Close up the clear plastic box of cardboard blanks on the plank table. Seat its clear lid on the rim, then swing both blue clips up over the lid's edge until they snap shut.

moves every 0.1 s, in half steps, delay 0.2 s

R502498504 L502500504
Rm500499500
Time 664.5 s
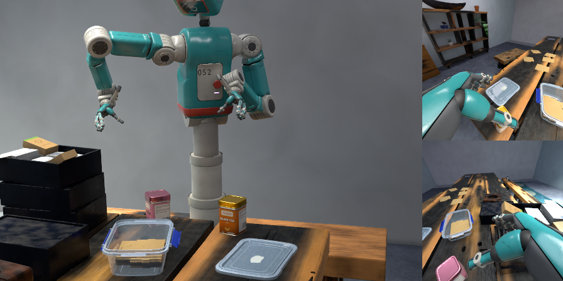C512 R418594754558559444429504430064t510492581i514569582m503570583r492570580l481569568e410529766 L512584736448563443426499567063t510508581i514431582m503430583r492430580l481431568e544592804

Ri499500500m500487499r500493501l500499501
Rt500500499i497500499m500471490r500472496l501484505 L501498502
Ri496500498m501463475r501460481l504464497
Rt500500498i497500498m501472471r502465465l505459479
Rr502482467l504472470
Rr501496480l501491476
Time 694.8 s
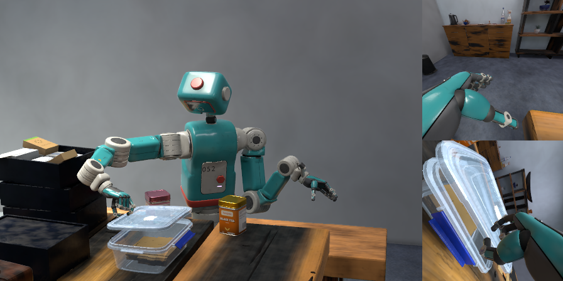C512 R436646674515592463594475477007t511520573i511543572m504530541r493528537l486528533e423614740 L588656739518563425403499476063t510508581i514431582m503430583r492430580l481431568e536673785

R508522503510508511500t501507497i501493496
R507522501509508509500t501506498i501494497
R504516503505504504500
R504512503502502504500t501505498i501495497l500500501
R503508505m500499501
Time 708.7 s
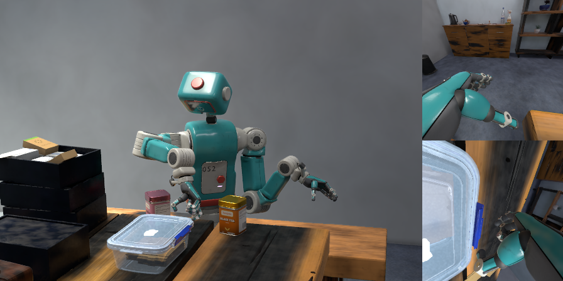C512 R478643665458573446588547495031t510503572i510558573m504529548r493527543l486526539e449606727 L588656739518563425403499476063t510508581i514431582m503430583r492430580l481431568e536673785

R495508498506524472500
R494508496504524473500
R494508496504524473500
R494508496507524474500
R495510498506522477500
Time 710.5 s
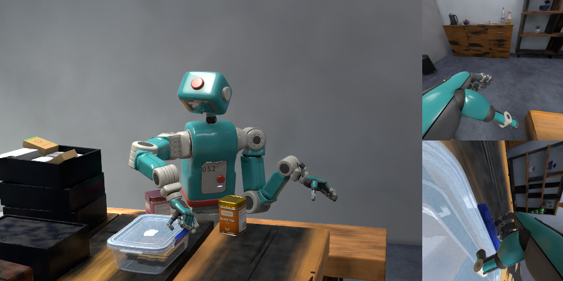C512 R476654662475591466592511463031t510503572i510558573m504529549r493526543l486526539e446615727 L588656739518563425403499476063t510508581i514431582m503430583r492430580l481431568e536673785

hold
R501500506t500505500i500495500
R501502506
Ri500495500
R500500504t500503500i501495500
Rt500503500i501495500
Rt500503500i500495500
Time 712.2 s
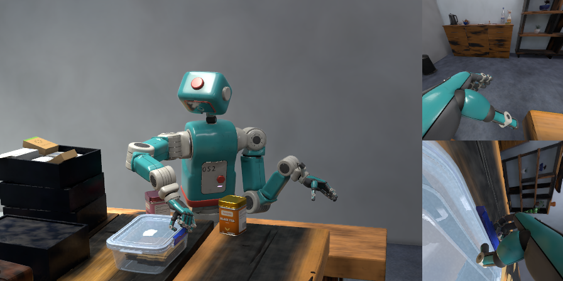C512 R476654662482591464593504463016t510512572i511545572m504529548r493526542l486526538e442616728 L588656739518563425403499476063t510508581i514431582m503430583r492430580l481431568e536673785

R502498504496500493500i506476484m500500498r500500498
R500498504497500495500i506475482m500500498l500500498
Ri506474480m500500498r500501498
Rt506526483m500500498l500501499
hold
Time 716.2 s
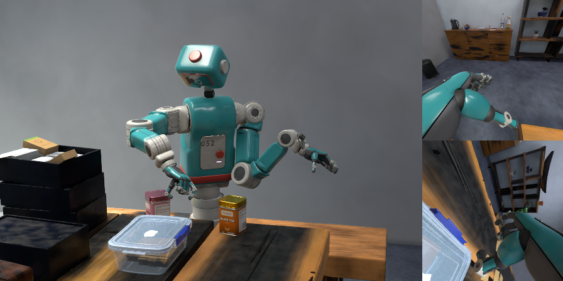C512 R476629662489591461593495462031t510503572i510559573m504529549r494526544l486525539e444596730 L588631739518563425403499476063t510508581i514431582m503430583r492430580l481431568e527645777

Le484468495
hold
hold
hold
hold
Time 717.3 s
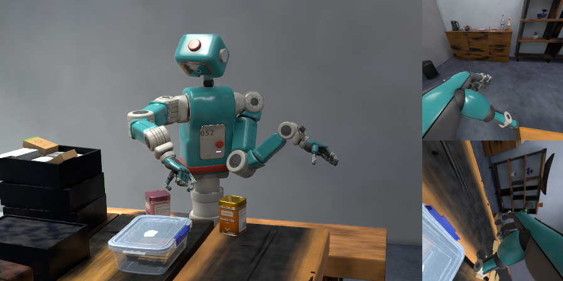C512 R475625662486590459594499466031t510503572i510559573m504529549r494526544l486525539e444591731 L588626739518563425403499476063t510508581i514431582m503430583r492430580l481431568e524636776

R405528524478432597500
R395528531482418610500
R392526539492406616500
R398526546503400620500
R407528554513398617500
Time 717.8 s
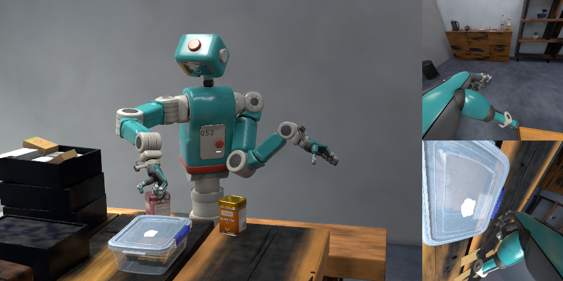C512 R452631665460556428575565509031t510503572i510559573m504529549r494526544l486525539e434590735 L588626739518563425403499476063t510508581i514431582m503430583r492430580l481431568e524636776

R421530561521398611500
R437530566527402601500
R453528567529412588500
R467526564529422575500
R480522557526436561500
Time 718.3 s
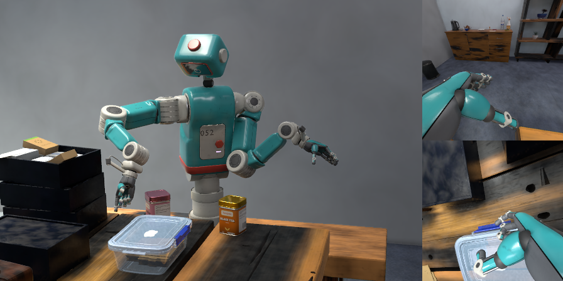C512 R430638679495540409460583539031t510503572i510559573m504529549r494526544l486525539e420590747 L588626739518563425403499476063t510508581i514431582m503430583r492430580l481431568e524636776

R488518547521452545500
R494512532515468528500
R499504516507482514500
R501498506
R502498504
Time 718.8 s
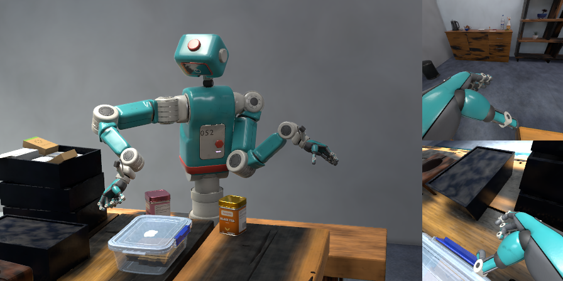C512 R425645692515561422412543517031t510503572i510559573m504529549r494526544l486525539e413592756 L588626739518563425403499476063t510508581i514431582m503430583r492430580l481431568e524636776

hold
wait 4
R502498499
hold
hold
hold
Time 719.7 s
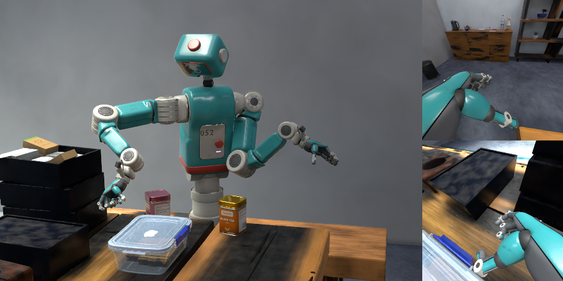C512 R425645692516562423410541515031t510503572i510559573m504529549r494526544l486525539e413592756 L588626739518563425403499476063t510508581i514431582m503430583r492430580l481431568e524636776

R502506504t500495504i500508506
R504514503t501490507i500510507
R507526501t502490507
R506534499t500494503i500504502
R507538501t499497501i500501501
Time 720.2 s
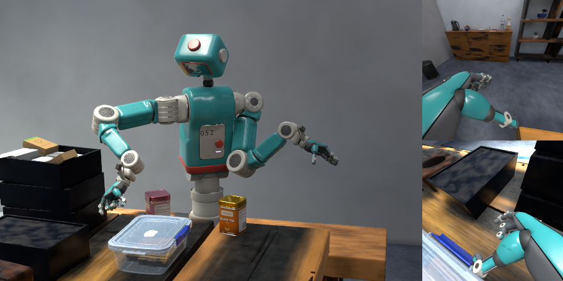C512 R425647692516562423410542515042t511497578i510568579m504529549r494526544l486525539e413592755 L588626739518563425403499476063t510508581i514431582m503430583r492430580l481431568e524636776

R507538501
R509538500
R508538498
R506538499
R507536501
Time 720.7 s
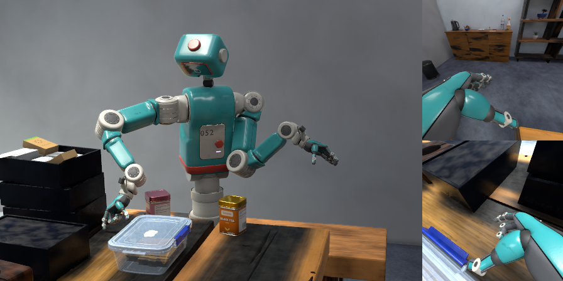C512 R427658691516562423410541515048t510492580i510570580m504529549r494526544l486525539e417595750 L588626739518563425403499476063t510508581i514431582m503430583r492430580l481431568e524636776

R507530501
R505520502502502499500
R503510501
R501502502500500500500
hold
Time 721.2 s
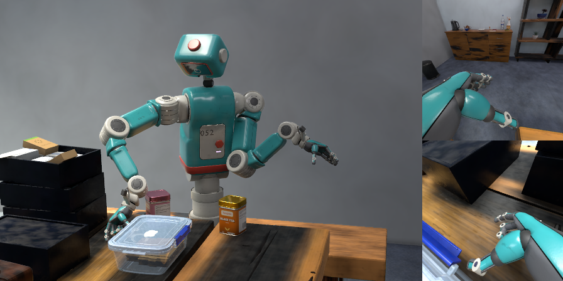C512 R428666691516563424410542516048t510492580i510570580m504529549r494526544l486525539e422599746 L588626739518563425403499476063t510508581i514431582m503430583r492430580l481431568e524636776

hold
R504500500
R509504495
R512506492
R510504488
R505502484
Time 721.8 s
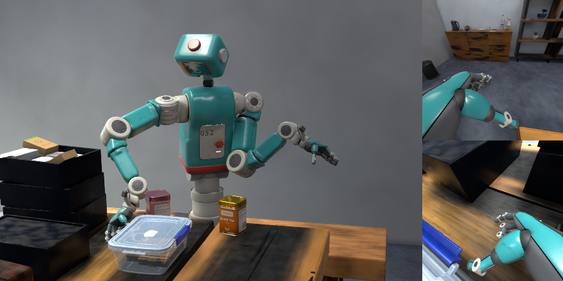C512 R429667690516563424410542515048t510492580i510570580m504529549r494526544l486525539e423600745 L588626739518563425403499476063t510508581i514431582m503430583r492430580l481431568e524636776

R500498482
R496494488
R494492492
R487490497
R483488502
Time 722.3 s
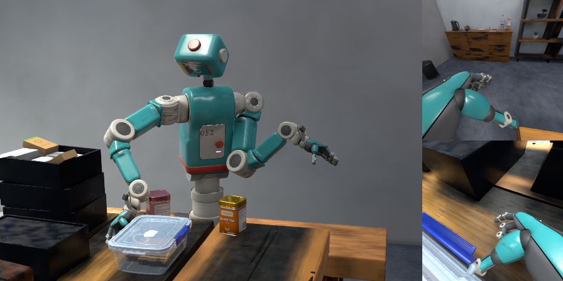C512 R430667686516563424410542515048t510492580i510570580m504529549r494526544l486525539e426601743 L588626739518563425403499476063t510508581i514431582m503430583r492430580l481431568e524636776

R480484506
R481482507
R485480506t501500500
R489476505
R494474505
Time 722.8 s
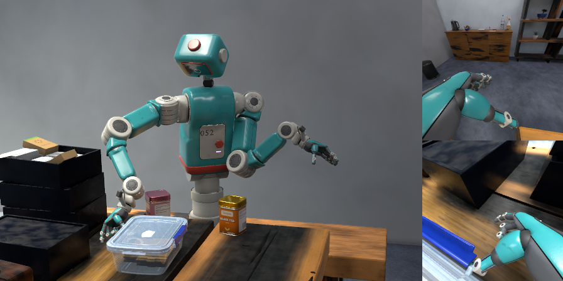C512 R425665685516563424410542516047t509492580i510570580m504529549r494526544l486525539e423599744 L588626739518563425403499476063t510508581i514431582m503430583r492430580l481431568e524636776

R500474504t502499500
R505478502
R504484500
R504490500
Rt499500500
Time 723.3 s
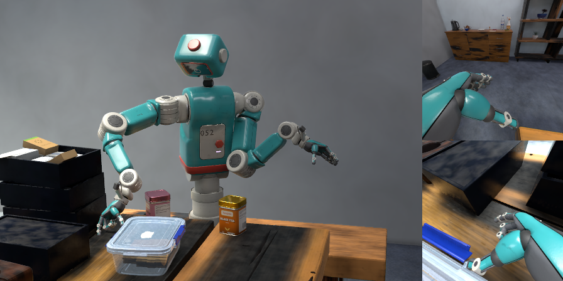C512 R424659686516563424410542516047t510492580i510570580m504529549r494526544l486525539e420596747 L588626739518563425403499476063t510508581i514431582m503430583r492430580l481431568e524636776

hold
Rt499499499
hold
R497496504497498495500t500504497i500492495
R489490505495492482500t500510493i500489493
R481486507495488473500t501516499i501488501r500500499
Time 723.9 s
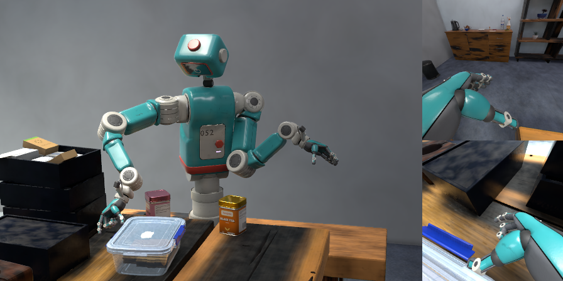C512 R424658686516562424411542515046t510493579i510569580m504529549r494526544l486525539e420596747 L588626739518563425403499476063t510508581i514431582m503430583r492430580l481431568e524636776

R479484506493486470500t501526497i502477497m500500498r500500498l501501499
R484486504494490476500t500500498i500500497m500500501r499500500l501500500
R493492504t499493495i499505494m500500501
Rt499494497i499504497r500500501l500500501
Rt499496498i499505499
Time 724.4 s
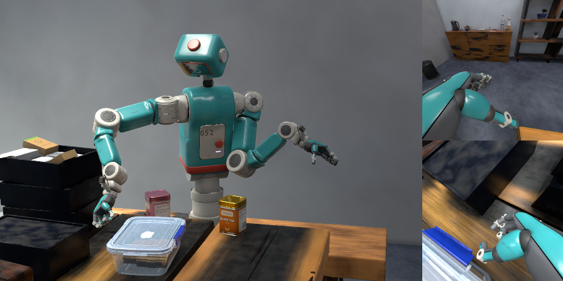C512 R420655686535554423420560506014t511514576i511547576m504529548r494526543l486526538e415594754 L588625739518563425403499476063t510508581i514431582m503430583r492430580l481431568e524636776

Rt500499499
Rt500497499
R502496499496498497500
R504492491488496490500
R507484483481494480500e504496494
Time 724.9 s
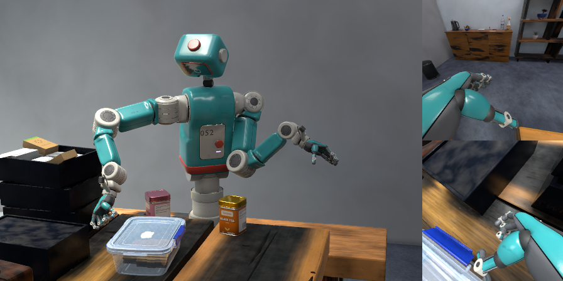C512 R420655686536553423421561505031t510504572i509559573m504529549r494526544l486526539e414594754 L588626739518563425403499476063t510508581i514431582m503430583r492430580l481431568e524636776

R510478479476490470500e504494494
R515474481474484462500e502500495
R519474488479480455500
R521476501489476452500e504496498
R522478513497472454500e503498496
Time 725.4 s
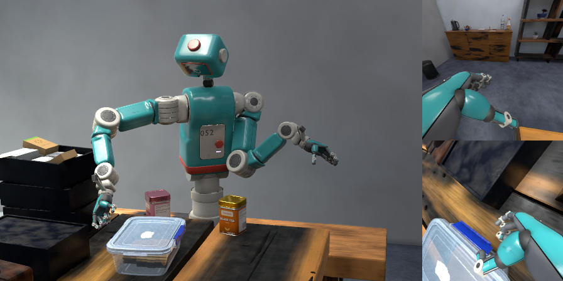C512 R423650681554527420439578486031t510503572i509559573m504529549r494526544l486526539e414594754 L588626739518563425403499476063t510508581i514431582m503430583r492430580l481431568e524636776

R521484523507472461500e503498496
R515488526510478468500
R511492521511484477500
R507496514507490487500
hold
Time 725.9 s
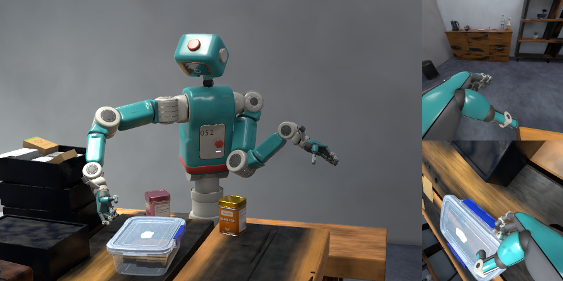C512 R428645685575505434474594478031t510503572i509559573m504529549r494526544l486526539e414593754 L588626739518563425403499476063t510508581i514431582m503430583r492430580l481431568e524636776

hold
R502496504
hold
hold
R504502503
R505508502
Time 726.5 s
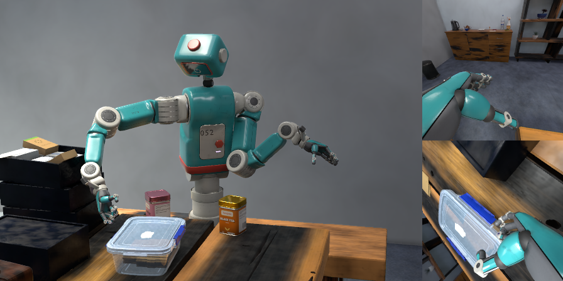C512 R429645686577504436478595480031t510503572i509559573m504529549r494526544l486526539e414593754 L588626739518563425403499476063t510508581i514431582m503430583r492430580l481431568e524636776

R507514501
R507518501
R509522500
R510524502
R510524502
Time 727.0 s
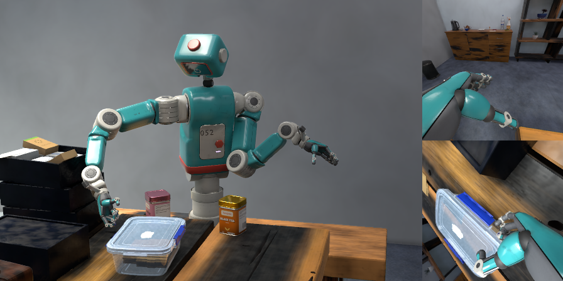C512 R430648686577504436478595480031t510503572i509559573m504529549r494526544l486526539e416595752 L588626739518563425403499476063t510508581i514431582m503430583r492430580l481431568e524636776

R509524500
R509520500498500501500
R506514504
R504506503
hold
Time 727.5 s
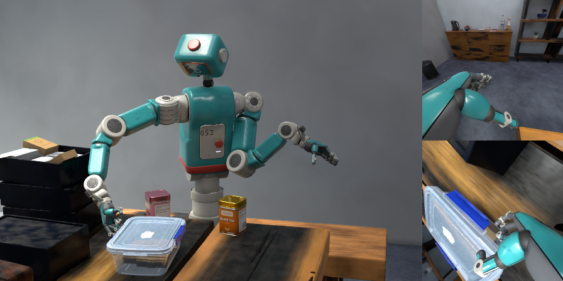C512 R431655685577504436478595479031t510503572i509559573m504529549r494526544l486526539e419599749 L588626739518563425403499476063t510508581i514431582m503430583r492430580l481431568e524636776

hold
R502498504
hold
R504498503
R507500501
R511502499
R512504494502500499500
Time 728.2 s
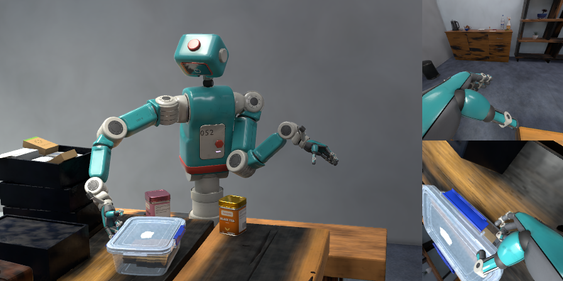C512 R432656685577504436478595479031t510503572i509559573m504529549r494526544l486526539e419600749 L588626739518563425403499476063t510508581i514431582m503430583r492430580l481431568e524636776

R511502490
R506500486
R503498483
R503498483
R502496486
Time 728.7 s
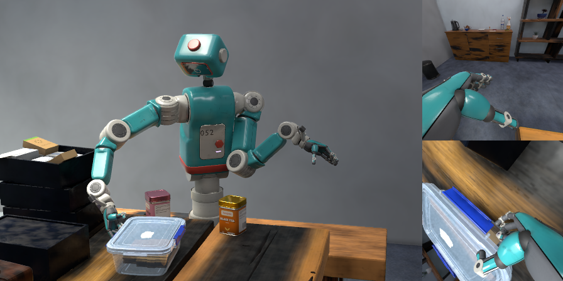C512 R434658682577504436478596480031t510503572i509559573m504529549r494526544l486526539e422602746 L588626739518563425403499476063t510508581i514431582m503430583r492430580l481431568e524636776

R499492489
R495486496
R494484501
R491482505
R489480505
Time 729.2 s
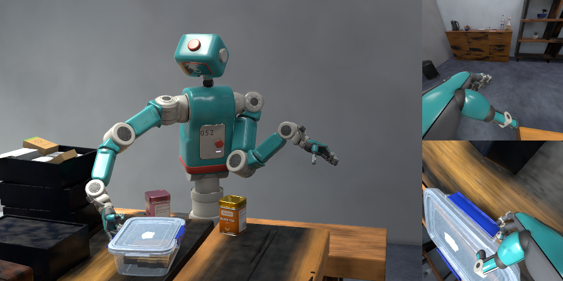C512 R433656678577504436478596480031t510503572i509559573m504529549r494526544l486526539e425604744 L588626739518563425403499476063t510508581i514431582m503430583r492430580l481431568e524636776

R491478505
R496478505
R498478505i501498499
R503476505
R506478504
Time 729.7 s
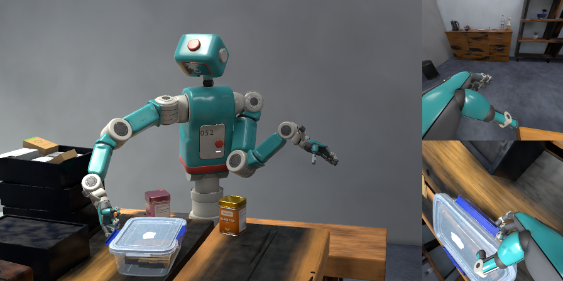C512 R431652678577504436478596480032t510503572i509560573m504529549r494526544l486526539e423600745 L588626739518563425403499476063t510508581i514431582m503430583r492430580l481431568e524636776

R506482504
R505488502
Ri500500501
hold
hold
